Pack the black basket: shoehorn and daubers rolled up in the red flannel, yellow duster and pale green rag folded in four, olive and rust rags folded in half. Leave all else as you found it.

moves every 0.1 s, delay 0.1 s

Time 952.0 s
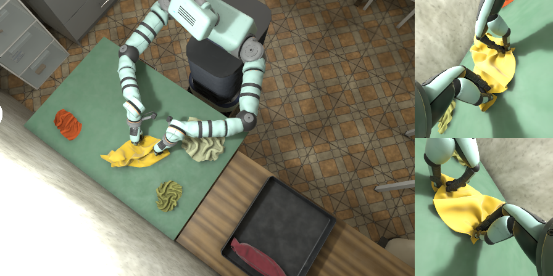C576 R416809320500600500474500403000t513530604i518540605m506541604e406778415 L443808309500600500584500554003t513469605i518454606m503452605e536773333

Lt500495500i500507498m500505500
Lt500493499m500505500
Lm500505500
Lt501495499i499502499
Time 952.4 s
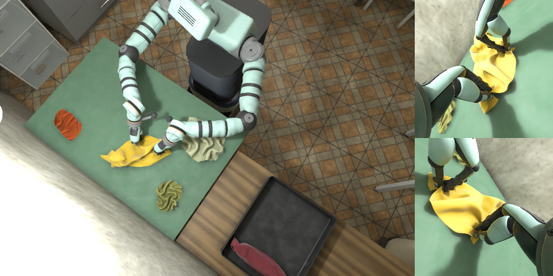C576 R416809320500600500474500403000t513530604i518540605m506541604e406778415 L443808309500600500584500554000t512468606i519456606m503457606e536773333

Lt502482494i498511496m501505497
Lt504470486i497519491m501509494
Lt505462478i496526486m501512492
Lt505462478
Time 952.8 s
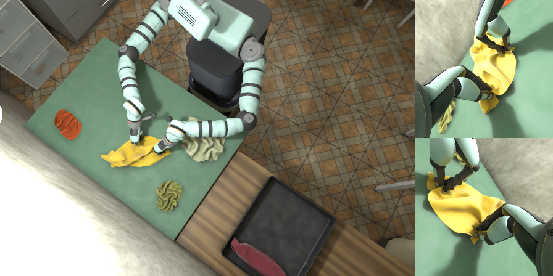C576 R416809320500600500474500403000t513530604i518540605m506541604e406778415 L443808309500600500584500554000t512467606i518456606m502460605e536773333

hold
hold
hold
R500493503499500500500 L501494502499499501500
R499487505497501501500 L501488502498498502500
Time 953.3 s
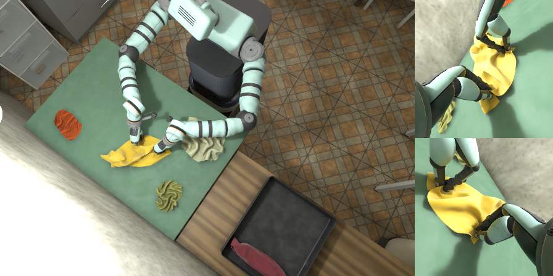C576 R416809321500600500474500403000t513530604i518540605m506541604e406778415 L443808309500600500584500555000t512466606i519457606m504459605e536773333

R498481507496503501500 L501483503498498503500
R497479509495503501500 L501480504497497504500
R496478510494502502500 L501479504496497505500
R495479511494502503500 L501480503496498505500
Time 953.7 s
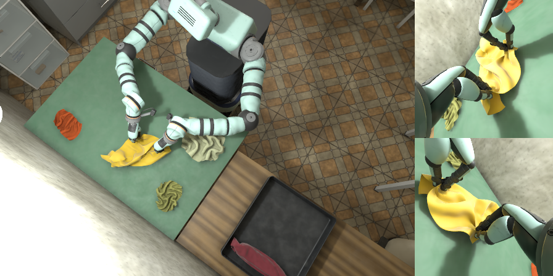C576 R415801323498600493471493405000t513530604i518540605m506541604e401776419 L443801310495600496581507558000t512466606i519456606m504459605e538770333

R494480512494503503500e488494511 L501480503496498506500
R494480512493503502500 L501480503496498506500e505494500
R495479512493502502500 L501479504495498506500
R495479512493502502500 L501479504495498506500
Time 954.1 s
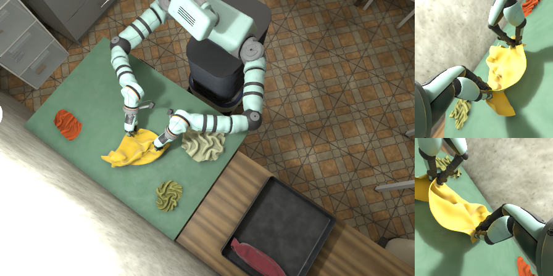C576 R412793327493598483467481407000t513530604i518540605m506541604e395773425 L443793310486598489578518559000t512466606i519456606m504459605e542767333

R495480512494502502500 L502480503496498505500
R494480512494502503500 L501480503496498505500
R495480511493502503500 L501480504495497506500
R495480511493502502500 L502480504495497506500
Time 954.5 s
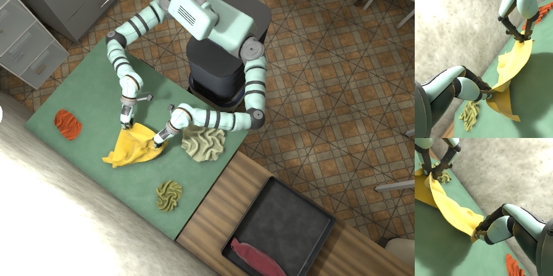C576 R410784332489596473466471411000t513530604i518540605m506541604e391771430 L443784311478596482574529561000t512466606i519456606m504460605e544765333

R496482510494502502500 L501482503496498505500
R496485509495502502500 L501485503497499504500
R498491505 L501491502
hold
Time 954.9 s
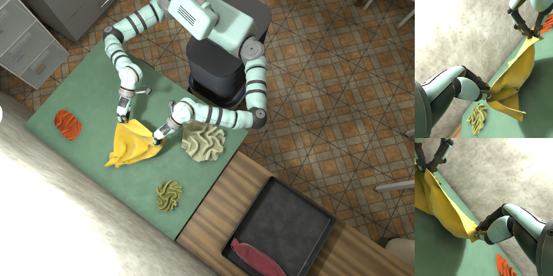C576 R408778335485593465464462415000t513530604i518540605m506541604e389770433 L443778312472593476570537561000t512466606i519456606m504460605e545764333

hold
hold
hold
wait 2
R499493503498500501500 L499492502498499502500
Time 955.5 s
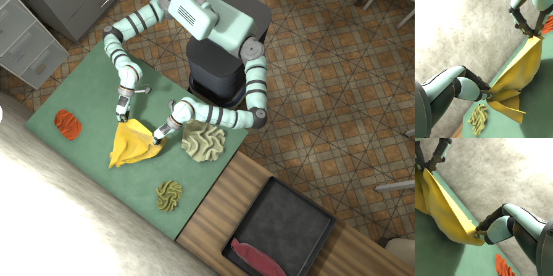C576 R408777335485593465464462415000t513530604i518540605m506541604e389770433 L443777312472593476570537561000t512466606i519456606m504460605e545764333

R498486504496500501500 L498485503497499503500
R497479505495501502500 L498479505496500504500
R497475506494501503500 L497475506495499506500
R496473506493500503500 L496473506495499506500
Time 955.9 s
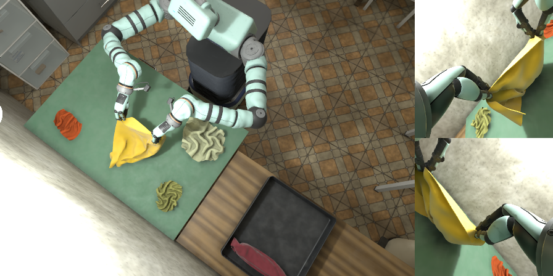C576 R406771336483590460464457417000t513530604i518540605m506541604e388768435 L442771313468590471568544559000t512466606i519456606m504460605e544762333

R495472506493500503500 L496473505495499506500
R496472506493501503500 L496472505495499506500
R496472507492501503500 L496472506494499506500
R496472508492500504500 L496473507494499506500
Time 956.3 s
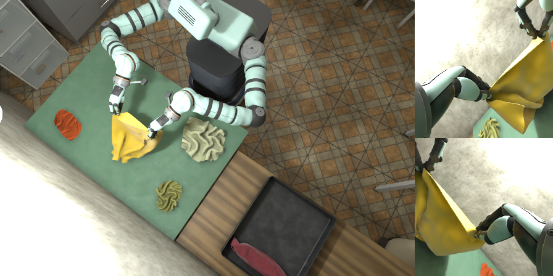C576 R404759338478584451466446423000t513530604i518540605m506541604e387765437 L440759315460584464562554557000t512466606i519456606m504460605e542759334

R496473509492500504500 L496472509494499506500e494492502
R496474511493501503500 L497473511495499506500
R496474513494501503500 L497474513495499505500
R496475514494500503500 L496475514495499505500
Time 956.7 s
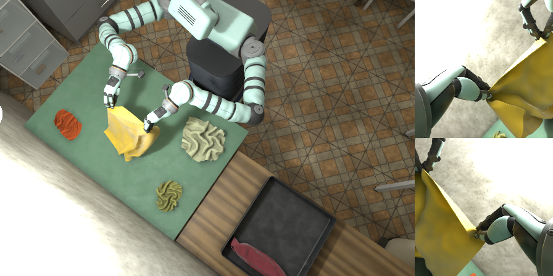C576 R402748342474577442468436430000t513530604i518540605m506541604e385762441 L438748318454577456556563553000t512466606i519456606m504460605e539755335

R496476515494500502500e495494511 L496475515496499505500
R497476517494501502500e496492511 L497476516496500505500
R497475517494501503500 L497476517495500504500
R497475517495500503500 L498476517495499504500
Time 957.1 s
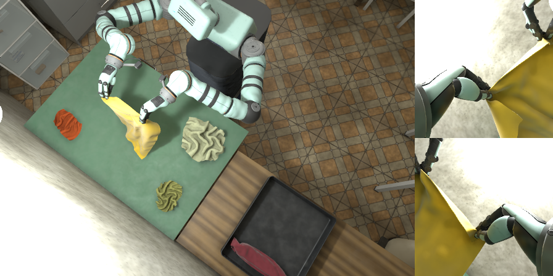C576 R400737348471570435470429436000t513530604i518540605m506541604e383759446 L436737324449571451551571549000t512466606i519456606m504460604e535751336

R496477516495500502500 L497477516496499505500
R497479514495500502500 L497479514496499504500
R497482513496501502500 L498482512497499503500
R498485511496501502500 L499484510497500503500
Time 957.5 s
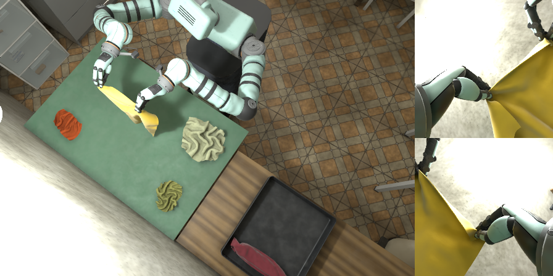C576 R398728354468564430473424441000t513530604i518540605m506541604e382757451 L434728331446565446546576545000t512466606i519456606m504460604e531748338

R500488508497500502500 L499488508498500503500
R501492504 L500493505
R501496502
hold
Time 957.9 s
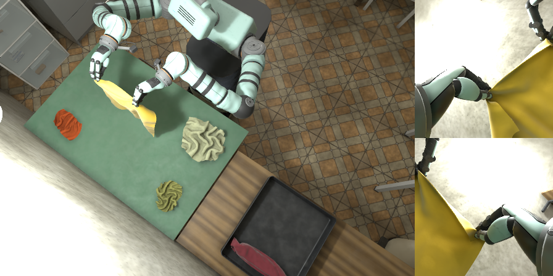C576 R397724357467562429474421444000t513530604i518540605m506541604e381756452 L433724333444562445544579544000t512466605i519456606m504460604e529747339

hold
hold
hold
R502498500 L502498501e501499500
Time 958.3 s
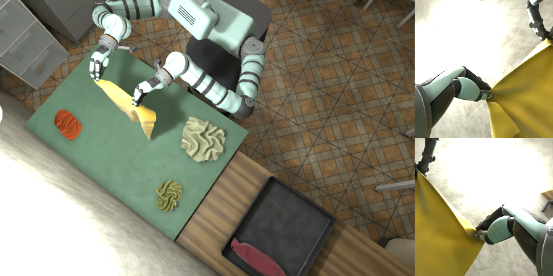C576 R397724357467562429474421444000t513530604i518540605m506541604e381756452 L433724333444562445544579544000t512466605i519456606m504460604e529747339

Le502498500
hold
hold
hold
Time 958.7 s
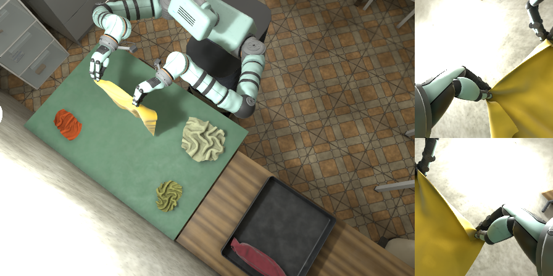C576 R397724357467562429474421444000t513530604i518540605m506541604e381756452 L434724333444562445544579544000t512466605i519456606m504460604e530746339

hold
hold
hold
hold
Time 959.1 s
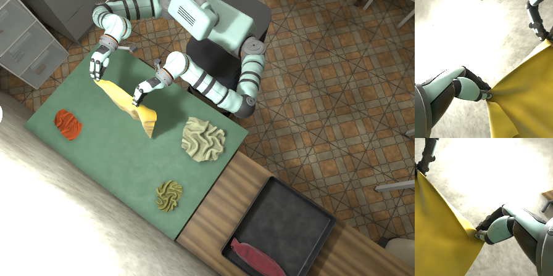C576 R397724357467562429474421444000t513530604i518540605m506541604e381756452 L434724333444562445544579544000t512466605i519456606m504460604e530746339

hold
hold
hold
hold
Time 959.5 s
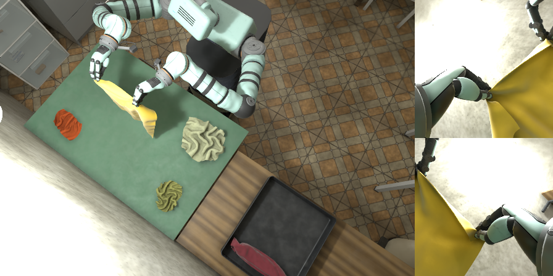C576 R397724357467562429474421444000t513530604i518540605m506541604e381756452 L434724333444562445544579544000t512466605i519456606m504460604e530746339

hold
hold
hold
hold
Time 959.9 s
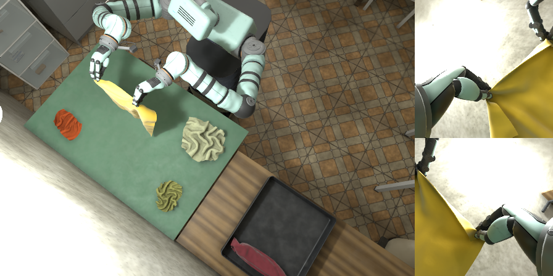C576 R397724357467562429474421444000t513530604i518540605m506541604e381756452 L434724333444562445544579544000t512466605i519456606m504460604e530746339

hold
hold
hold
hold
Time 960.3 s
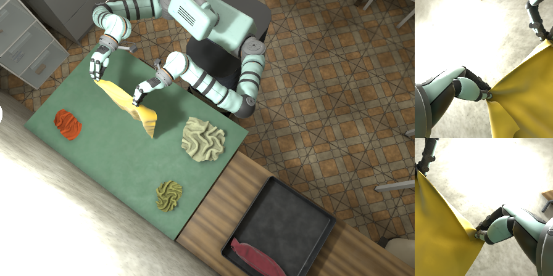C576 R397724357467562429474421444000t513530604i518540605m506541604e381756452 L434724333444562445544579544000t512466605i519456606m504460604e530746339

hold
hold
hold
hold
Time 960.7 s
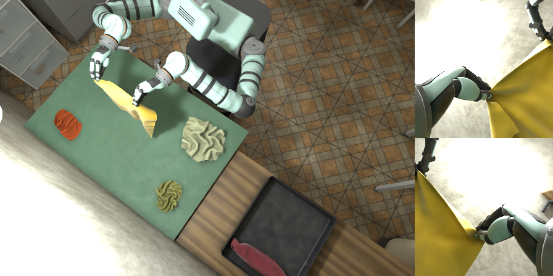C576 R397724357467562429474421444000t513530604i518540605m506541604e381756452 L434724333444562445544579544000t512466605i519456606m504460604e530746339

hold
hold
hold
hold
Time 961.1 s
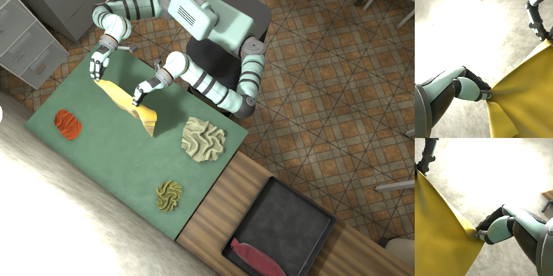C576 R397724357467562429474421444000t513530604i518540605m506541604e381756452 L434724333444562445544579544000t512466605i519456606m504460604e530746339

hold
hold
hold
hold
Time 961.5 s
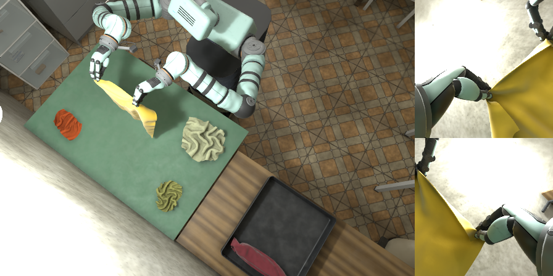C576 R397724357467562429474421444000t513530604i518540605m506541604e381756452 L434724333444562445544579544000t512466605i519456606m504460604e530746339

hold
hold
hold
hold
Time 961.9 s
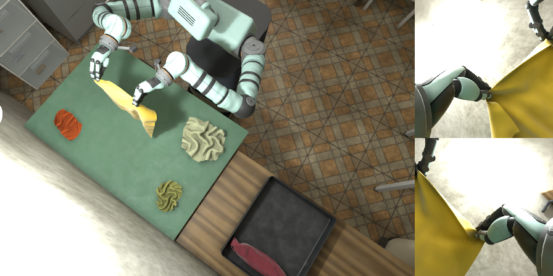C576 R397724357467562429474421444000t513530604i518540605m506541604e381756452 L434724333444562445544579544000t512466605i519456606m504460604e530746339

hold
hold
hold
hold
R498499496 L497499496
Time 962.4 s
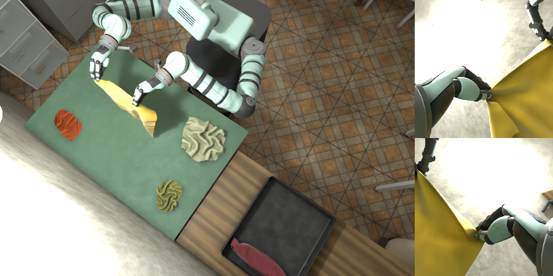C576 R397724357467562429474421444000t513530604i518540605m506541604e381756452 L434724333444562445544579544000t512466605i519456606m504460604e530746339

R493500490 L493500491
R489501486 L489501486500500499500
R487501484500500500500 L487501483
R486501483501500500500 L487501483
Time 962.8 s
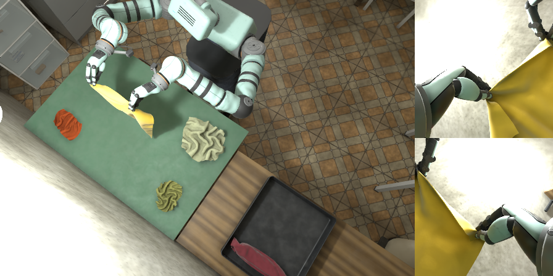C576 R392725351467562429474422444000t512530604i518540605m506541604e382758449 L429725327445563445545578544000t512466605i519457606m504460604e527747339

R486501483e504500490 L487502484500500500500
R487501483 L487501483
R487500484500500499500 L487500483501500500500
R486501484 L486501483
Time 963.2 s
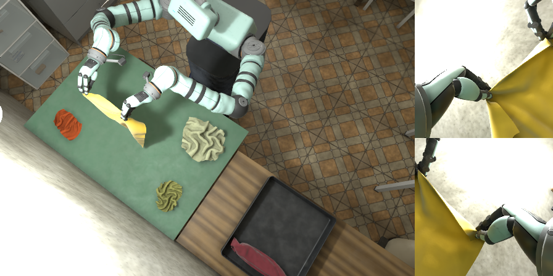C576 R386726343468563430473423443000t512530604i518540605m506541604e384758445 L422726319446564445545577545000t512466605i519457606m504460604e523749340

R486502483 L486501483500500500500
R486503483500500500500 L487502483
R487504484501500500500 L488504484500500500500
R490509487502501499500 L490509487501500499500e490503503
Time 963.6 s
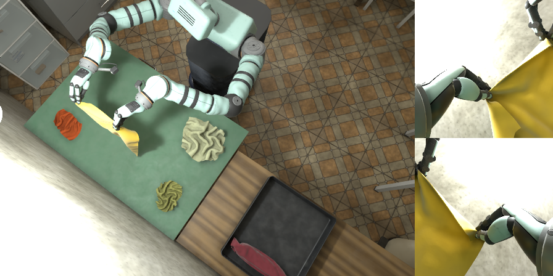C576 R379728335468564431473424441000t512530604i518540605m506541604e386758440 L415728311446564446546577545000t512466606i519457606m504460604e518750342

R494514491503501499500 L493515491503500498500e493503502
R498518497504500499500 L498518497503500497500
R502519503504500498500 L502519503503500496500
R506519508504500498500 L506519509504500496500
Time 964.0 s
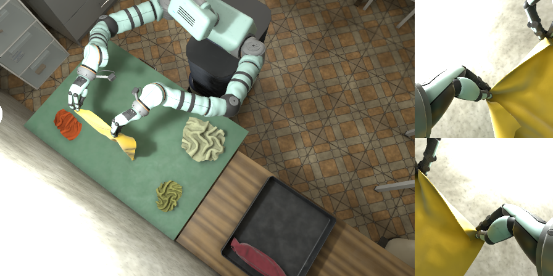C576 R377737333469569434471428437000t512530604i518540605m506541604e386761439 L414737309449569449549572549000t512466606i519457606m504460604e517751341

R508517512504500498500 L508518512504500497500
R509515514505500498500 L509515514503500497500
R510514515505500498500 L510514515503500497500
R510514516504500498500 L511514515503500497500
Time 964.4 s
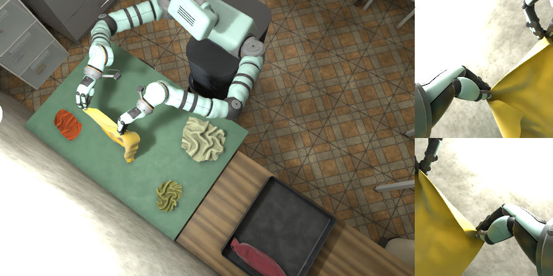C576 R381744338471574439469433433000t512531604i518540605m506541604e383764444 L417745315452574452552568552000t512466606i519457606m504460604e520755339

R510514515504500498500e495502511 L511514516503500497500
R510512515505500498500 L510513516504500496500
R511511516505500498500 L510511516504500496500
R512511517505500497500 L511511517504500496500
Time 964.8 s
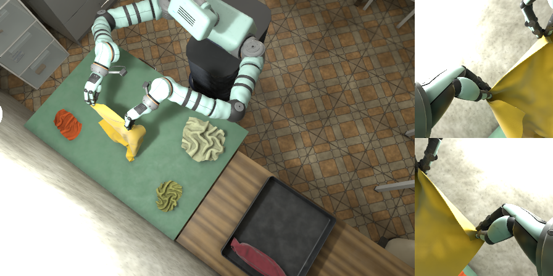C576 R385751345473578444467438429000t512531604i518540605m506541604e381764449 L421751321456578456556562555000t512466605i519457606m504460604e523756338

R511511517505500497500 L511511517504500496500e504499499
R511510516505500498500 L511510516504500496500
R510509515505500498500 L510509515504500496500
R508508512504499498500 L508508513503500496500
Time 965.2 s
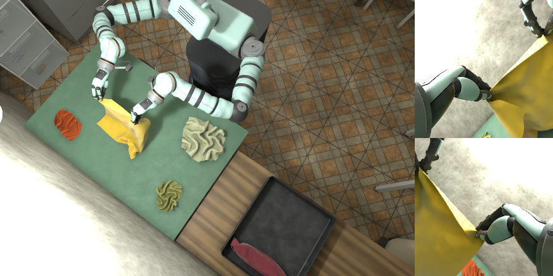C576 R389757352476583449465444425000t512531604i518540605m506541604e379764454 L426757329460583461559556558000t512466605i519457606m504460604e525756337

R506506509503500498500 L506506510502500497500
R504502506502500499500 L504503506
hold
hold
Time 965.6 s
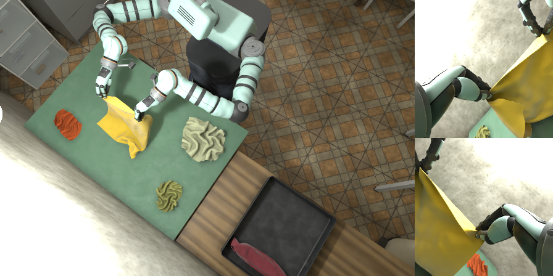C576 R391759355478585452464447423000t512531604i518540605m506541604e379764456 L427759331463585462560553559000t512466605i519457606m504460604e526756337

L501498500501500500500
hold
hold
hold
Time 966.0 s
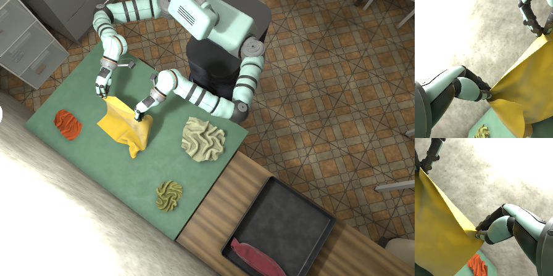C576 R391759355478585452464447423000t512531604i518540605m506541604e379764456 L427759331463585463560553560000t512466605i519457606m504460604e526756337

hold
hold
hold
hold
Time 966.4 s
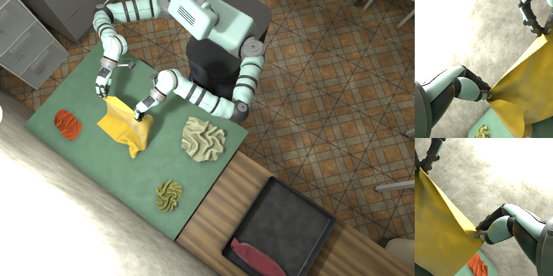C576 R391759355478585452464447423000t512531604i518540605m506541604e379764456 L427759331463585463560553560000t512466605i519457606m504460604e526756337

R504503504502500500500 L504503505501500499500
R507508508503500499500 L507507509502500498500
R508510512504500498500 L508510512502500497500
R509511513504500498500 L509512513503500497500
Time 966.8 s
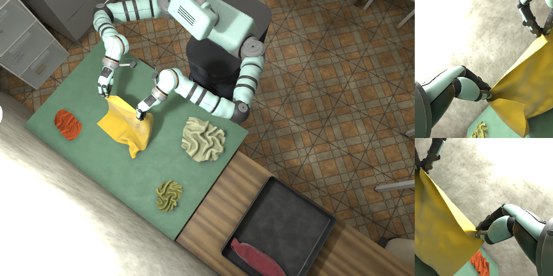C576 R393762358479587455463450421000t511531604i518540605m506541604e378764458 L429762334465587465562550561000t512466605i519457606m504460604e526757337

R510513513504500498500 L509513513504500497500
R509514513505500498500 L509513513504500496500
R509513513505500498500 L510512513503500496500
R510512513505500498500 L510512514503500496500
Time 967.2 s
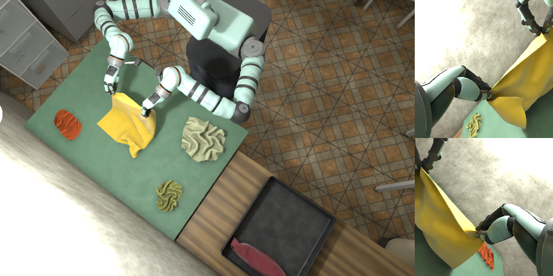C576 R397769364481590460462456418000t511531604i518540605m506541604e378765461 L433769340469590469564544563000t512466605i519457606m504460605e528757336

R510512514505500498500 L510513514504500496500
R509513514505500498500 L509513513504499496500
R509513513505500497500 L509513513504500497500
R509513513504500498500 L508513514504500497500
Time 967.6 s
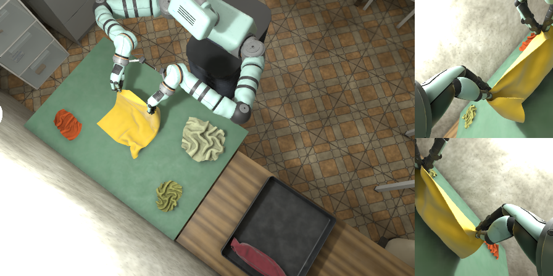C576 R401776370485593467461464416000t511531604i518540605m506541604e377765464 L437775346474593474566537566000t512466605i519457606m504460605e528758336

R508514513504500498500 L508514513503500496500
R508514513505500498500 L507514514503500496500
R507514513505500498500 L507514513504500496500
R507514512505500498500 L507514513504500497500
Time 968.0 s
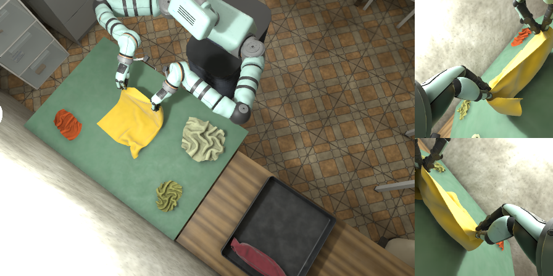C576 R404783375487595473460470414000t511531604i518540605m506541604e377765467 L440782352479596479568530567000t512466605i519457606m504460605e527759336

R507514512505500498500 L507515513503500497500
R507514513504500498500 L507515513503500496500
R506515513504500498500 L506514513504500496500
R505515513505500498500 L505514514504500497500
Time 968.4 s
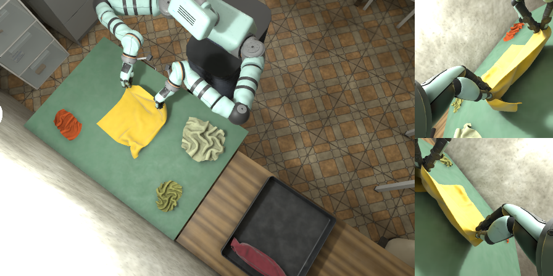C576 R406790381490597479459477412000t511531604i518540605m506541604e376766471 L443790357484597484569523569000t512466605i519457606m504460605e526760336

R505515513505500498500 L504515514503500497500
R504515513504500498500 L503515513503500496500
R502514513504500498500 L502515514504500496500
R500514514505500498500 L501515514504500497500
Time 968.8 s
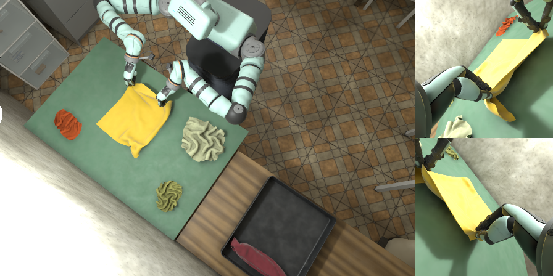C576 R408797387493599485458484411000t511531604i518540605m506542605e376767475 L444797363489599489570515570000t512466605i519457606m504460605e523761337

R499514514505500498500 L500514514503500497500
R499514514505500498500 L498514514504500497500
R497513513504500498500 L497513514503500497500
R497512512503500498500 L497512513503500497500
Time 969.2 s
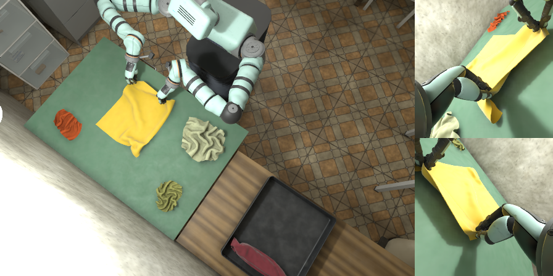C576 R406804393496600492458491410000t511531604i518540605m506542605e376767480 L443804369494600494570509571000t512466605i519457606m504460605e518763339

R497509510503500499500 L497509510502500498500
R498506508502500499500 L498506507502500499500
L500502504
R501499501501500500500 L501500502
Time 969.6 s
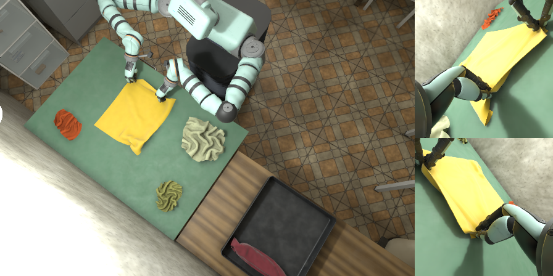C576 R405808396498600494458494409000t511531604i518540605m506542605e377767484 L442808373496600496570505571000t512466605i519457606m504460605e515765340

hold
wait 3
Lt505467482i497522489m500508495
R501499501 Lt502486493i499503498m499495499
Lt501511499i499486500m499483500
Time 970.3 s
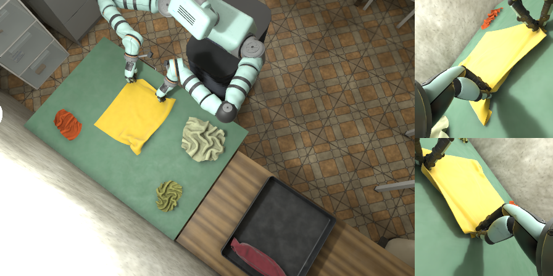C576 R405808397498600495458495409000t511531604i518540605m506542605e377767484 L442808373496600496570505571000t512466605i518456606m504458604e515765340

Lt500520499i499482500m500479501
Lt500523500i499481499m500482501
Lt500514500i500489499
Lt500505500i500496499
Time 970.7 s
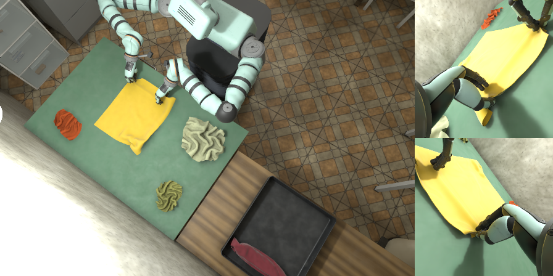C576 R405808397498600495458495409000t511531604i518540605m506542605e377767484 L442808373496600496570505571035t513485604i517437605m503437605e515765340

hold
hold
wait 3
L502495501
L502491501
